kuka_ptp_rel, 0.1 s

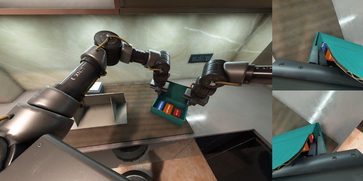R joints 111 15 -117 99 -67 -4 5, 601 -144 168, 35 -6 -94, -22 -98 -2, 2. L joints 107 6 -113 85 -64 -1 -16, 632 57 166, 35 -5 -94, -9 -100 2, 2. Torso joints 772. Base. Head 22 42. Camera 127 31 615, 69 28 -67, 37 -93 0

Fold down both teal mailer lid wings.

R: PTP_REL {A1 -0.68, A2 -0.86, A3 -1.15, A4 2.77, A5 -0.66, A6 -6.01, A7 4.21}
R: GRIP(0.0)
L: PTP_REL {A1 -1.08, A2 0.80, A3 -0.47, A4 3.70, A5 1.56, A6 -7.47, A7 1.97}
L: GRIP(0.0)
